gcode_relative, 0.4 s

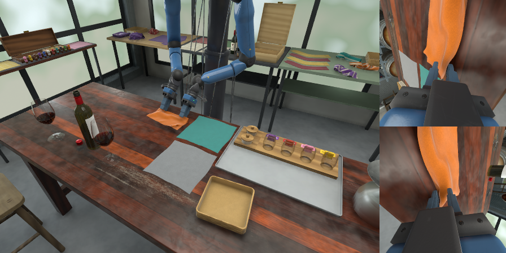R 383 -73 31, 67 0 -75, 75 0 67, 24. L 384 83 32, 67 -1 -74, -74 0 -67, 24. Base. Camera 1207 756 724, -64 -49 -59, -60 80 -1

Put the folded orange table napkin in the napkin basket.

T1 G91 G1 X-16.4 Y-0.2 Z9.2
T2 G91 G1 X-18.4 Y0.0 Z9.6
